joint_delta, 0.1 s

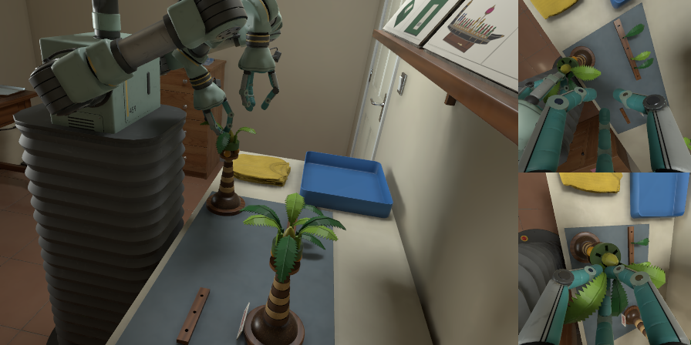R joints 121 -5 -100 131 -122 81 -31, 315 102 276, 37 19 -91, 80 -56 21, 2, tips 0 -12 146, 6 5 145, -6 4 146. L joints 111 20 -81 106 -114 126 47, 414 49 387, 5 3 -100, 100 5 6, 30, tips 0 23 147, 20 -11 147, -20 -12 147. Torso joints 430. Base. Camera 571 -909 648, -12 89 -43, 98 18 10

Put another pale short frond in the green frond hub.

R500500500499500500500499t500499500i500500499m500500501 L500500500500500500500501t500500500i500500500m500500500 B500500500
